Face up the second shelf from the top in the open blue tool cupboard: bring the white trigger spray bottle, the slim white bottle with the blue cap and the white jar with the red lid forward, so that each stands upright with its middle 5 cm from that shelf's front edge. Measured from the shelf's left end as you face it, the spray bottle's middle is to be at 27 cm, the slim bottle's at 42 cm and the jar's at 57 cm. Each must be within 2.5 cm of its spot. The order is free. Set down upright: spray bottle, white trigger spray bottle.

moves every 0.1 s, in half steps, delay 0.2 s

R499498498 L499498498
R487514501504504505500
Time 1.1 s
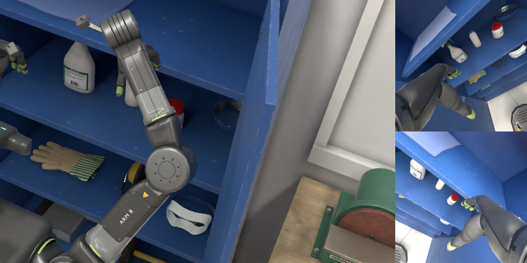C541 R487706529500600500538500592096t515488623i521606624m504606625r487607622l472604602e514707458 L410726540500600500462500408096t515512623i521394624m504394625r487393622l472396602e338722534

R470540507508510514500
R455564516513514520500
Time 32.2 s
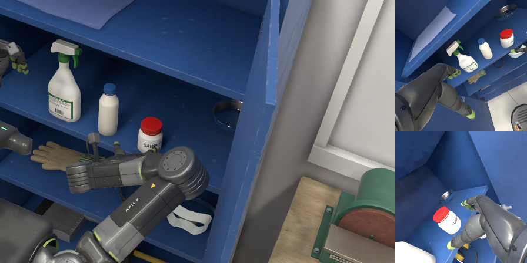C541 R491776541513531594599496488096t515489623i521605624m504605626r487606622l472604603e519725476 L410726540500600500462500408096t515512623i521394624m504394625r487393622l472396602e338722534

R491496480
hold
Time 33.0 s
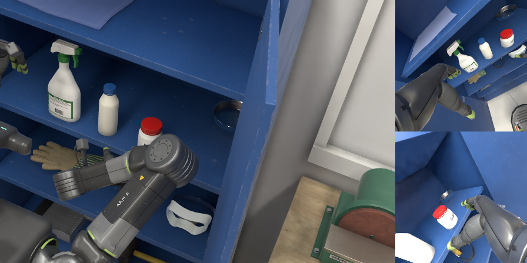C541 R488775536512531594599496489096t515489623i521605624m504605626r487606622l472604603e515720475 L410726540500600500462500408096t515512623i521394624m504394625r487393622l472396602e338722534

hold
hold
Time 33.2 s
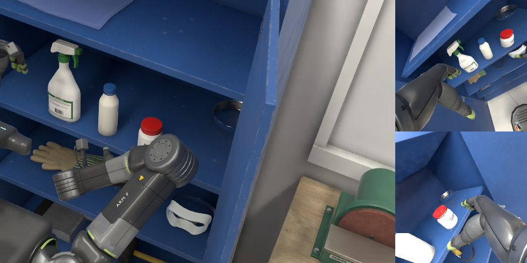C541 R488775536512531594599496489096t515489623i521605624m504605626r487606622l472604603e515720475 L410726540500600500462500408096t515512623i521394624m504394625r487393622l472396602e338722534

hold
hold
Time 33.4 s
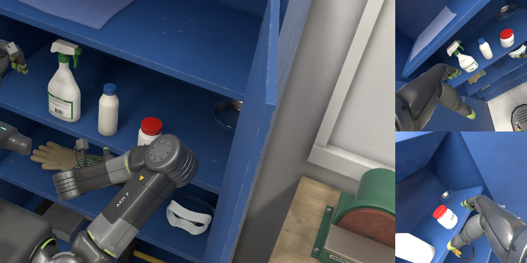C541 R488775536512531594599496489096t515489623i521605624m504605626r487606622l472604603e515720475 L410726540500600500462500408096t515512623i521394624m504394625r487393622l472396602e338722534

hold
hold
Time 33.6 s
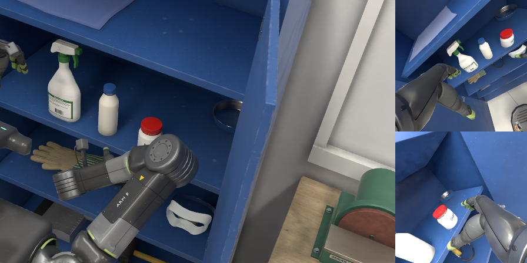C541 R488775536512531594599496489096t515489623i521605624m504605626r487606622l472604603e515720475 L410726540500600500462500408096t515512623i521394624m504394625r487393622l472396602e338722534

done
